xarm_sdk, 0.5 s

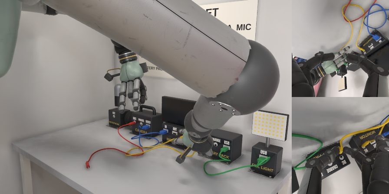R 674 56 44, 54 56 -63, -39 83 40, 5, tips 0 -10 144, 23 81 144, 0 13 145, -23 83 144. L 525 175 194, 18 -20 -96, 77 63 1, 23, tips 0 21 129, 23 -102 129, 0 -19 131, -23 -103 129. Base. Camera 65 -567 395, 53 82 -20, 84 -54 0
right.set_servo_cartesian([673.7, 55.6, 44.5, 147.5, 41.8, -177.7])
right.set_gripper_position(37)
right.move_thumb(0.0, -10.4, 144.3)
right.move_index(23.0, 80.7, 144.3)
right.move_middle(0.0, 12.8, 145.3)
right.move_ring(-23.0, 82.9, 143.7)
left.set_servo_cartesian([525.3, 175.1, 194.3, 179.3, 15.6, 129.2])
left.set_gripper_position(156)
left.move_thumb(0.0, 21.4, 129.1)
left.move_index(23.0, -102.2, 129.1)
left.move_middle(0.0, -19.5, 130.7)
left.move_ring(-23.0, -102.5, 128.9)
base.move(0.0, 0.0, 0.0)

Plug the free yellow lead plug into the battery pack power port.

right.set_servo_cartesian([682.7, 59.9, 52.3, 147.6, 41.8, -178.7])
right.set_gripper_position(0)
right.move_thumb(0.0, 10.6, 132.3)
right.move_index(23.0, 81.7, 143.3)
right.move_middle(0.0, -16.2, 129.3)
right.move_ring(-23.0, 89.9, 139.7)
left.set_servo_cartesian([524.9, 175.3, 194.0, 179.3, 15.6, 129.2])
left.move_thumb(0.0, 22.0, 128.9)
left.move_index(23.0, -102.3, 129.1)
left.move_middle(0.0, -19.4, 130.8)
left.move_ring(-23.0, -101.9, 129.4)
base.move(0.0, 0.1, 0.0)
